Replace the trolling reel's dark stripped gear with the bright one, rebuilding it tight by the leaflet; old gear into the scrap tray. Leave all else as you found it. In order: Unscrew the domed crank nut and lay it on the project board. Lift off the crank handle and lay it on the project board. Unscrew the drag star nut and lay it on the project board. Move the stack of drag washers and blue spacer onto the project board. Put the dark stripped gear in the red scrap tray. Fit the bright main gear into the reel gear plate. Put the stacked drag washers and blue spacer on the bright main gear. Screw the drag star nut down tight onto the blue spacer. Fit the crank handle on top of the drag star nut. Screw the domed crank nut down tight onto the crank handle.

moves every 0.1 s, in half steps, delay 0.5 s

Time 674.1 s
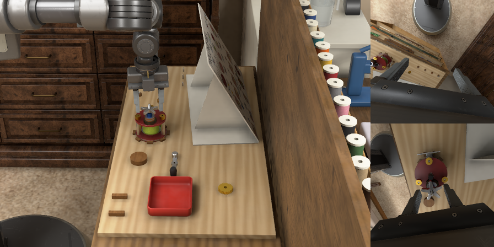C533 R470734624500600500599500488055e466636571 L415694692500600500478500597110e431609749

R500500500500618500500e500508500
R500500500500618500500
R500500500500620500500
R500500500500620500500
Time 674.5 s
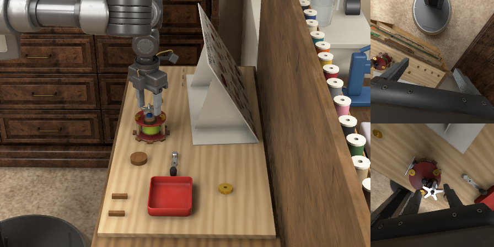C533 R470735624500600500558500418055e466638569 L415694692500600500478500597110e430609749

R498500501500620500500e500504500
R500500500500620500500e501488506
R498498501500620500500
R498498501501618502500e499500498
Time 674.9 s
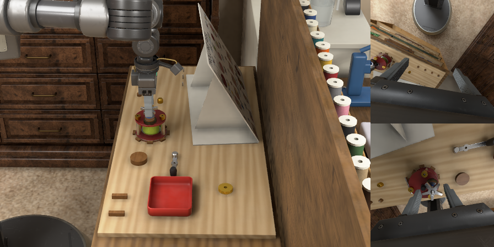C533 R471735623500600500478500402055e466641569 L415694692500600500478500597110e431609749

R500500500501620502500
R502502499500620500500e500504500
R499502498500614500500e501486506
R500498500500586500500
